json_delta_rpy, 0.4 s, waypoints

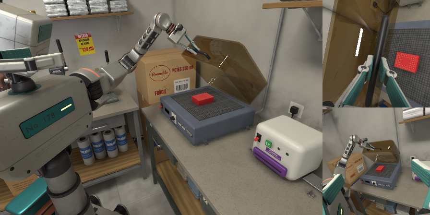R 307 -83 1534, 25 96 -7, 97 -25 -1, 144. L 459 773 1372, 69 27 -67, -50 -50 -71, 15. Camera 725 -390 1613, -36 81 -46, 93 37 -7

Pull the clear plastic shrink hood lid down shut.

{"right": {"position": {"x": 0.2, "y": -0.3, "z": 0.0}}, "left": {"position": {"x": -20.6, "y": -20.1, "z": -24.6}, "rotation": {"roll": -0.2, "pitch": 0.2, "yaw": 0.0}, "grip": 0.06}}
